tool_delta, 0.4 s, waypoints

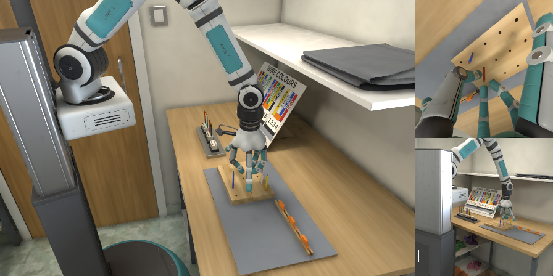R 109 534 765, -1 100 0, 98 1 20, 22, tips 0 -19 146, 113 -37 129, 11 15 147, -11 15 147, -113 -36 129. Base. Camera 630, -2 48 88, 100 4 0

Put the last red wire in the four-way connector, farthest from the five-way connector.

R501500505500500500501t500501500i499500501m501500500r501500500l500500500
